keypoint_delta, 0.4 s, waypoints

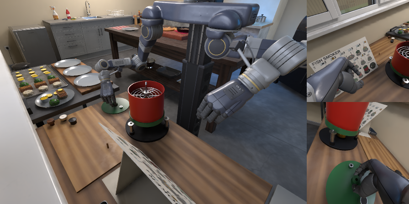R -239 556 809, 20 98 2, 13 -1 -99, 19, tips 15 27 124, 24 62 125, 6 60 124, -9 40 63, -21 39 57. L 155 302 381, -20 93 32, 86 1 51, 7, tips 15 -31 125, 15 -63 126, 7 -43 74, -10 -40 66, -22 -39 60. Base. Camera 582, 0 56 83, 100 0 0

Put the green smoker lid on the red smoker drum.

R499482500504500486499500516t502519495i498490497m499491497r499500495l501500496 L500500500504500502496500497t500500500i500500500m500500500r500500500l500500500 B500500500
